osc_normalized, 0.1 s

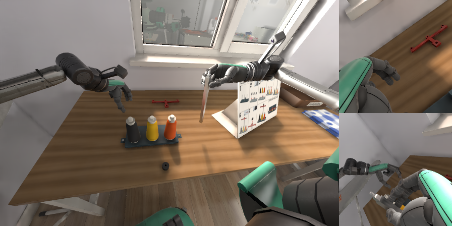R 395 -328 298, -26 92 -30, 96 26 -4, 7, tips 16 38 123, 24 61 125, 6 60 124, -10 43 56, -22 41 51. L 569 -71 152, -11 -19 -98, -88 48 0, 58, tips 15 -10 125, 24 -83 126, 6 -83 126, -10 -40 66, -22 -40 59. Base. Head -28 34. Camera 163 -41 475, 61 -38 -69, -45 -89 9

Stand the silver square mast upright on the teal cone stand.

[0.080, 0.105, 0.061, -0.043, 0.000, -0.089, 1.00, 0.000, 0.000, 0.000, 0.000, 0.000, 0.000, 0.000, 0.000, 0.000, 0.000, 0.000, 0.000, 0.000, 0.000, 0.000, 0.000, 0.000, 0.000, 0.000, 0.000, 0.000, -0.21, 0.000, 0.000, 0.000, 0.000, 0.000, 0.000, 0.000, 0.000, 0.000, 0.000, 0.000, 0.000, 0.000, 0.000, 0.000, 0.000, 0.000, 0.000, 0.000, 0.000]
